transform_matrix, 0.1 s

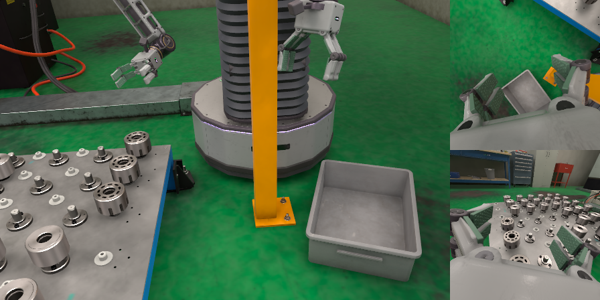R 264 -460 461, 90 -40 -18, -43 -88 -21, 112. L 652 36 592, 25 -22 -94, -66 -75 0, 99. Camera 1443 -143 901, -85 -2 -53, 2 100 -7
right matrix: 0.070 -0.434 0.898 0.264 -0.268 -0.876 -0.402 -0.460 0.961 -0.212 -0.178 0.461; gripper: 0.112
left matrix: 0.708 -0.660 0.253 0.652 -0.621 -0.752 -0.221 0.036 0.336 -0.001 -0.942 0.592; gripper: 0.099

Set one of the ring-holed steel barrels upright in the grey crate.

right matrix: 0.104 -0.324 0.940 0.258 -0.144 -0.940 -0.308 -0.459 0.984 -0.103 -0.144 0.454
left matrix: 0.705 -0.661 0.256 0.653 -0.622 -0.750 -0.224 0.036 0.340 -0.001 -0.941 0.593
